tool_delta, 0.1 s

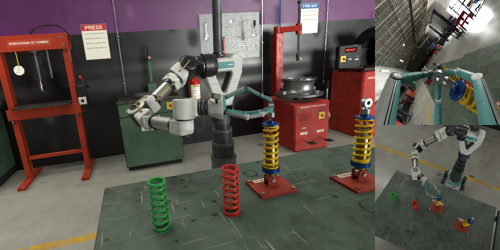R 259 167 820, 98 2 -18, -4 99 -10, 26, tips 0 -17 198, 17 11 199, -17 11 199. Base. Camera 470, -2 25 97, 100 8 0

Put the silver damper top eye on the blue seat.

R499506500500500500485t500517494i476485490m525486490 B500500500
